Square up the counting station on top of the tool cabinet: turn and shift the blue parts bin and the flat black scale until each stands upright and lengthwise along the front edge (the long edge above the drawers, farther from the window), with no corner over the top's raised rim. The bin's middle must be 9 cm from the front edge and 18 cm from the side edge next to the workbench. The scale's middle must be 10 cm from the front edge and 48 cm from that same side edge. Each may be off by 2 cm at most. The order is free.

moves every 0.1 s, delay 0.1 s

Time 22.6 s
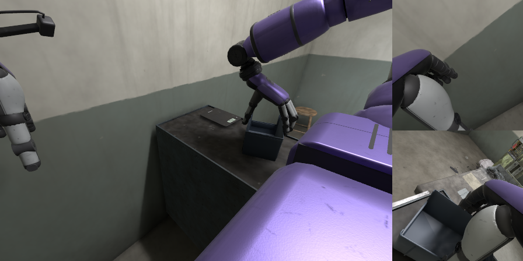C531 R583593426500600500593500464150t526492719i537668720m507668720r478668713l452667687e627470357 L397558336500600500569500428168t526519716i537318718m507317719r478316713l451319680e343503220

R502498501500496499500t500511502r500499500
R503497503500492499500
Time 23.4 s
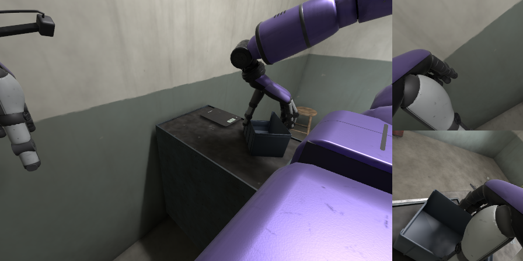C531 R586593430500600499600500500148t527494719i537668720m507668719r478668713l452666687e635472353 L397558336500600500569500428168t526519716i537318718m507317719r478316713l451319680e343503220

R507497507501483499500
R506497507501483499500
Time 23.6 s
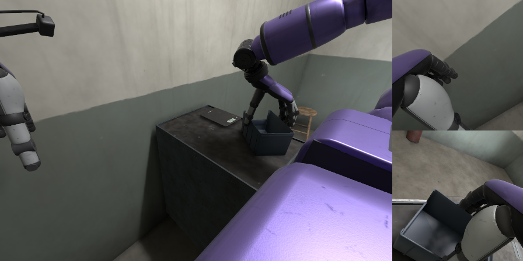C531 R586593432499600499599501514148t527494719i537668720m507668719r478668713l452666687e638473350 L397558336500600500569500428168t526519716i537318718m507317719r478316713l451319680e343503220

R506497507501484500500
R508497508501484500500
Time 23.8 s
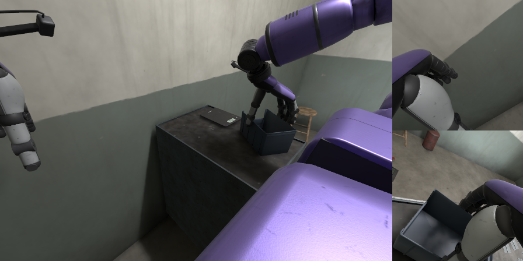C531 R587593434500600499596501528148t527494719i537668720m507668719r478668713l452666687e642474347 L397558336500600500569500428168t526519716i537318718m507317719r478316713l451319680e343503220

R508497508502484499500t498508501r500498500
R508497509502484499500
